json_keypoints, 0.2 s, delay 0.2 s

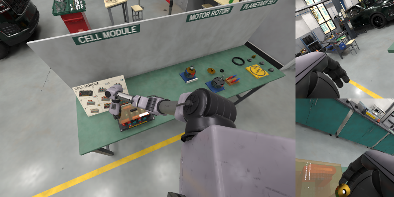R 464 -367 950, -1 -1 -100, 4 100 -1, 20, tips 15 28 124, 22 64 125, 5 64 124, -11 40 59, -27 38 54. L 229 275 1057, 30 -14 -94, -95 -10 -29, 42, tips 15 -18 124, 23 -75 125, 5 -75 125, -13 -76 122, -34 -76 109. Base. Camera 173 -67 1787, 10 -51 -86, -98 -19 0
{"right": {"points": [465.3, -365.6, 1069.8, 463.6, -386.9, 950.0, 465.2, -346.6, 949.6], "thumb": [15.1, 28.4, 123.6], "index": [21.9, 63.6, 124.8], "middle": [5.0, 64.1, 124.4], "ring": [-11.5, 40.2, 59.5], "little": [-27.3, 38.2, 54.1]}, "left": {"points": [193.1, 292.0, 1170.4, 199.3, 272.4, 1048.2, 258.2, 278.5, 1065.8], "thumb": [15.2, -18.3, 123.9], "index": [23.0, -75.1, 125.2], "middle": [5.0, -75.0, 125.3], "ring": [-13.3, -75.7, 121.7], "little": [-34.1, -75.8, 109.3]}, "base": [0.0, 0.0, 0.000]}

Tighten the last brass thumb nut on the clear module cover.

{"right": {"points": [464.8, -365.3, 1070.0, 453.8, -373.2, 950.1, 474.5, -358.5, 949.9], "thumb": [17.6, 47.3, 117.7], "index": [20.9, 53.5, 121.7], "middle": [5.0, 55.1, 120.4], "ring": [-11.6, 42.0, 55.9], "little": [-27.3, 39.2, 52.1]}, "left": {"points": [193.4, 291.9, 1170.5, 199.6, 272.5, 1048.2, 258.7, 278.6, 1066.0], "thumb": [15.3, -18.1, 123.9], "index": [22.8, -74.7, 125.1], "middle": [5.0, -74.3, 125.0], "ring": [-13.4, -75.6, 121.7], "little": [-34.3, -75.6, 109.4]}}
